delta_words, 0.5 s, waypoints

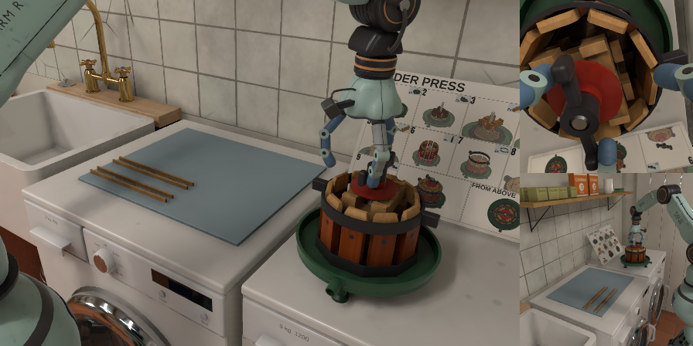R 170 321 648, 0 100 0, -16 0 99, 83, tips 0 -50 147, 43 25 146, -43 26 146. Base. Camera 523, 1 46 89, 100 -1 0

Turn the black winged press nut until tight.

R right 5 away 8 cw 22 open 1t500500500i500500500m499500500 B500500500
